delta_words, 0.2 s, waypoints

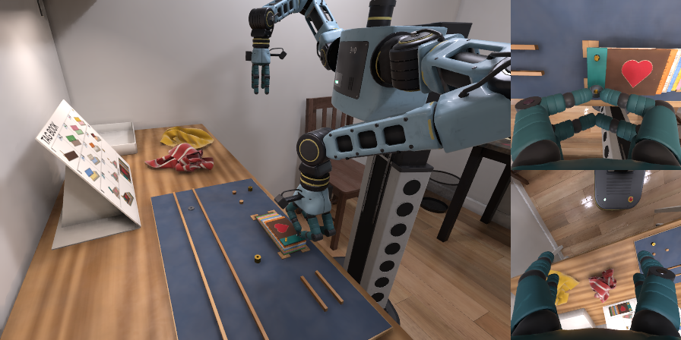R 20 146 1015, 0 100 0, 8 0 -100, 112, tips 19 -66 131, 19 66 131, -19 66 131, -19 -66 131. L 130 401 493, 0 100 0, -42 0 91, 8, tips 19 12 109, 19 -12 108, -19 -6 108, -19 6 108. Base. Camera 440, 1 43 90, 100 -2 0

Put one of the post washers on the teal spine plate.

R right 0 L down 5 tipaway 0 close 8t500496498i500506496m500504497r500496497
